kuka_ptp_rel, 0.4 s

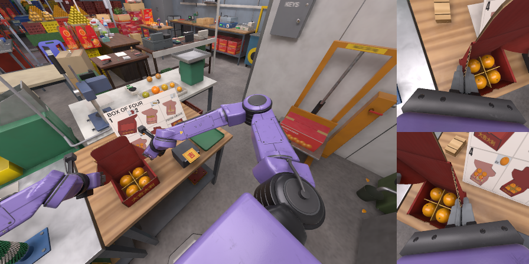R joints 98 48 71 116 44 52 34, 550 -81 953, 54 36 -76, 57 -82 2, 6. L joints 108 47 65 117 51 63 39, 539 117 961, 49 -19 -85, -39 -92 -2, 6. Torso joints 761. Base. Head -38 46. Camera 113 -50 1478, 54 -43 -72, -62 -79 0

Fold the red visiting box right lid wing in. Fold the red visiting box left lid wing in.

R: PTP_REL {A1 -2.91, A2 -5.62, A3 -1.24, A4 4.88, A5 -25.70, A6 16.95, A7 23.45}
R: GRIP(0.3)
L: PTP_REL {A1 -0.65, A2 -6.26, A3 -1.76, A4 4.08, A5 -17.90, A6 11.77, A7 23.65}
L: GRIP(0.1)
